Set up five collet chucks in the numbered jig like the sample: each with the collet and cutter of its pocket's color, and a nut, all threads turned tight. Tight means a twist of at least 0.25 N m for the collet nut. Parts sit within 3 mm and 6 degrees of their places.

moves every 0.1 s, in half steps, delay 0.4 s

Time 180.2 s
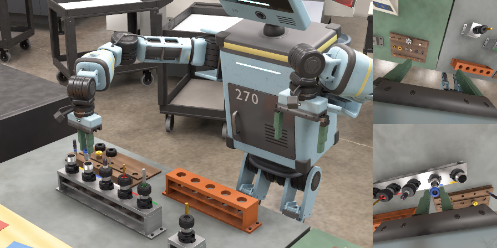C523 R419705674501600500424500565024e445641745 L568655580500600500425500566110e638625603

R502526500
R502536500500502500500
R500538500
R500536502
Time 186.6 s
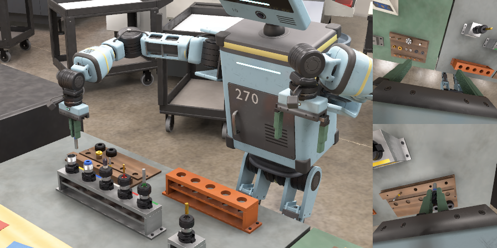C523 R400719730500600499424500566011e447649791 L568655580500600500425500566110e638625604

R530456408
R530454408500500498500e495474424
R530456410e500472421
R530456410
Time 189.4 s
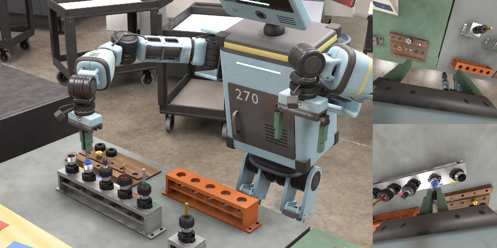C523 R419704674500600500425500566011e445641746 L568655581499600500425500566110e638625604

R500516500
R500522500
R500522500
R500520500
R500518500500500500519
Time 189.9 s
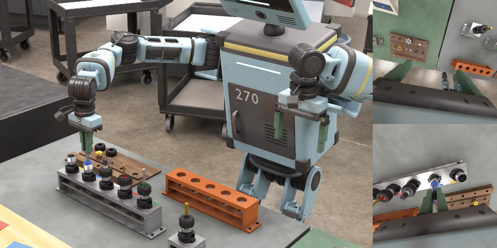C523 R419706674500600500425500566011e445641746 L568655580499600500425499566110e638625604

R500510500
hold
hold
hold
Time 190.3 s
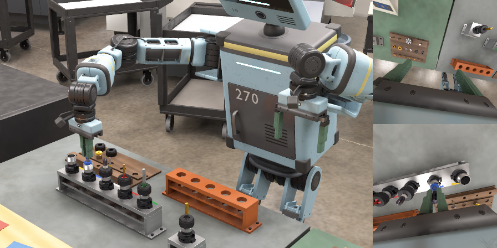C523 R419710674500600500425500566011e444643745 L568655580499600500425500566110e638625604

hold
R514498515
R527496531500498500523
R535496557500496500500e491486565
R539502580500490498500e493488586
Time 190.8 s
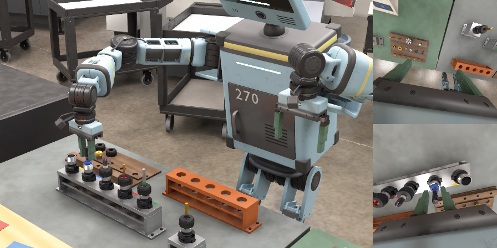C523 R419711674500600500425500566030e444644745 L568655580499600500425500566110e638625604

R530516597500482498500e497500601
R515528602500476500500
R506540605500474498500
R500538604500472498500
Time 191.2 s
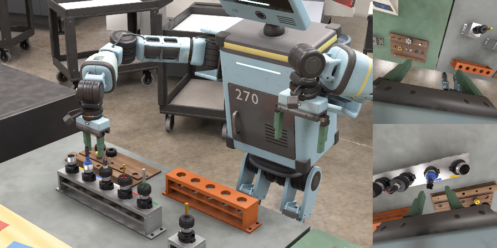C523 R425711683500600500423500564053e443642754 L568655580499600500425499566110e638625603

R500540606500470500500
R500542604500470500500
R500542604500472498500
R498540603500472500500
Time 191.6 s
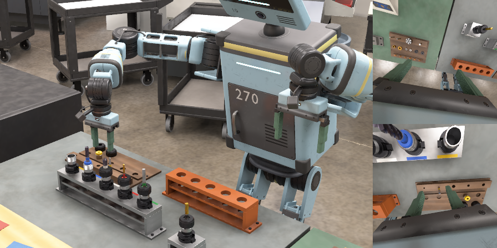C523 R428717705500600500413500550053e443645775 L568655580499600500425499566110e638625603

R498540603500470500500
R498542601500472500500
R500544595500474500500
R499542585500476500500
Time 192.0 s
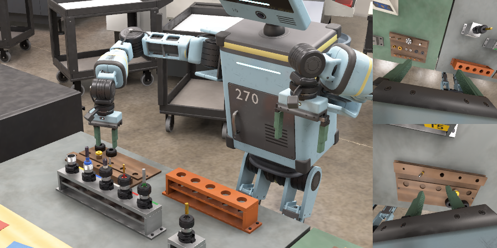C523 R427726727500600500405500530053e448650795 L568655580499600500425499566110e638625604

R499536563500482500500
R500528536500490500500
R501516516
R499506504500498500500
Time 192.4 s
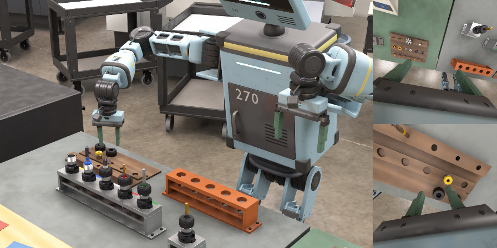C523 R427735748499600499400500510053e458653812 L568655581499600500425499566110e638625604

hold
hold
hold
R500510500
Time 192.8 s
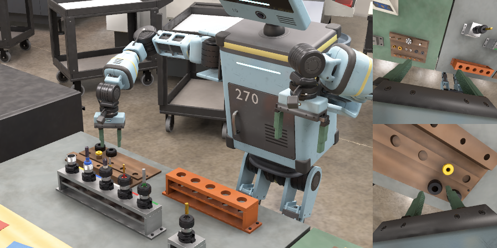C523 R427740755499600499400499503053e462654817 L568655580499600500425499566110e638625604

R500520500
R500526500
R498528500
R500526500
R500522500
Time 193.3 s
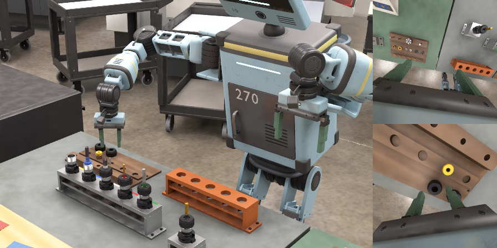C523 R427741755499600499400499502053e461654817 L568655581499600500425499566110e638625604

R500512500
hold
hold
R500500500500500500460
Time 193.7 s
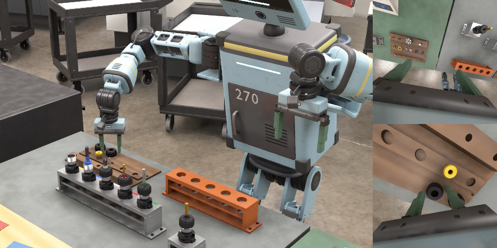C523 R427747755500600499400500502053e459655814 L568655580499600500425500566110e638625604

R500500500500500500460
R500500500500500500460
R500500500500500500490
R500498500500500500490
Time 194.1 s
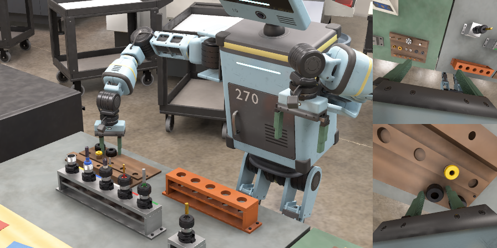C523 R427749755499600499400499502053e459655814 L568655580499600500425500566110e638625604

R498482500500498500490
R499464494
R497448473500490500500
R495440450502478500500
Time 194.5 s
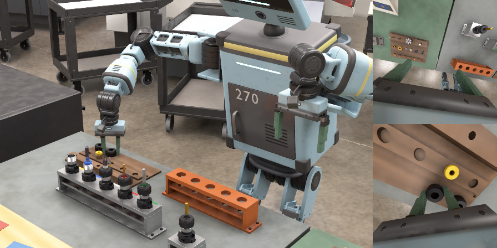C523 R427749755499600499400499502042e459655814 L568655580499600500425500566110e638625604

R492438430502468500500
R490440417500464500500
R491442413500462500500
R491442413500462500500
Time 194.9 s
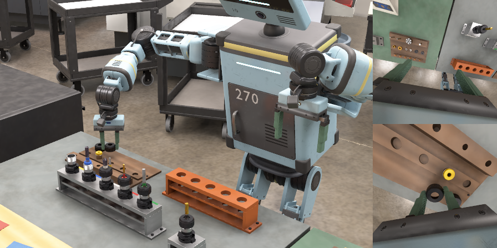C523 R426740752499600499400499497042e460654815 L568654581499600500425500566110e638625604

R491442411500462500500e464478429
R491444413500462498500
R491442413500462500500
R491444413500462500500
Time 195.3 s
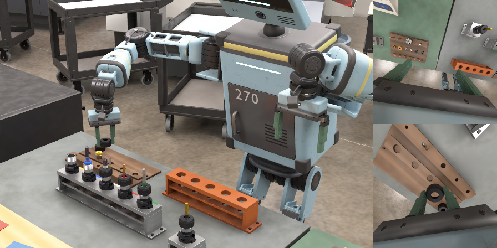C523 R424727734499600500405499470042e453653805 L568655580500600500425500566110e638625604

R491442413500462500500
R491444413500462500500
R491444413500462500500e489472415
R491444411500462500500e494470410
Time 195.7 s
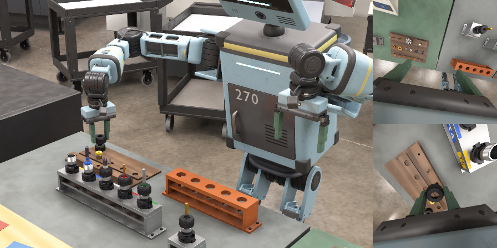C523 R423715715500600500417500444042e446648790 L568655580500600500425500566110e638625603

R491444413500462500500e499474411
R491448413500462500500e505478414
R491462421500466500500
R494478430500470500500
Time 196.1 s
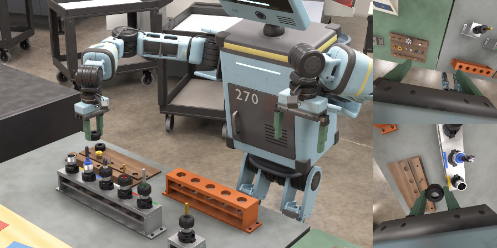C523 R421703697500600500437500423042e443643772 L568655581500600500425500566110e638625603

R494498452500478502500
R496516475500488502500
R499516492
R500506498
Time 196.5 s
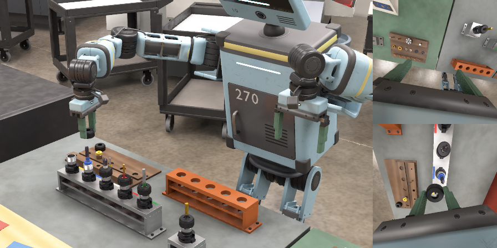C523 R419693679501600501459501409042e444638753 L568655580500600500425500566110e638625603

R500500500
hold
hold
R500514500498500500500
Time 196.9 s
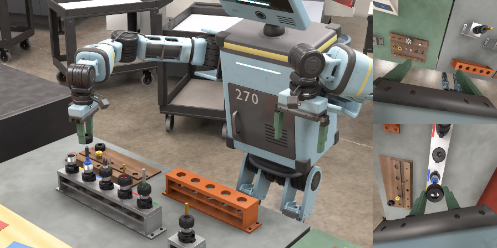C523 R419695674500600500467500406042e445639746 L568655581500600500425500566110e638625603

R500530502
R500544502
R500550500
R500554500500498500500e498518498
R500550500e498516498
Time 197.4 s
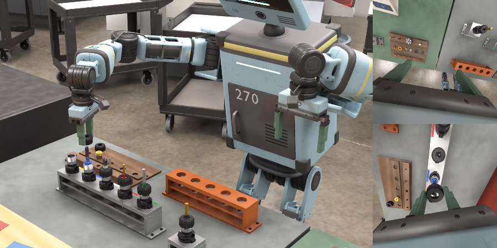C523 R419697674500600500467500406042e445640746 L568655580499600500425499566110e638625604

R500542500e500516498
R502536500e500516498
R500528500e500512498
R502524502500506498500
